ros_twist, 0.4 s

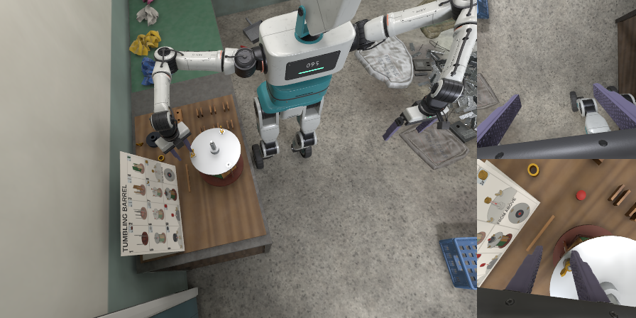R 275 -579 213, 0 -1 -100, -49 87 -1, 49. L 428 311 240, 0 0 -100, 0 -100 0, 128. Base. Camera 785 -353 1163, -41 0 -91, 21 97 -10

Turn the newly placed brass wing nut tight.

right_twist: {linear: {x: 0.047, y: 0.054, z: 0.000}, angular: {x: 0.00, y: 0.00, z: 0.00}}
right_gripper: {position: 0.050}
left_twist: {linear: {x: 0.000, y: 0.000, z: 0.000}, angular: {x: 0.00, y: 0.00, z: 0.00}}
left_gripper: {position: 0.128}
cmd_vel: {linear: {x: 0.000, y: 0.000}, angular: {z: -0.002}}
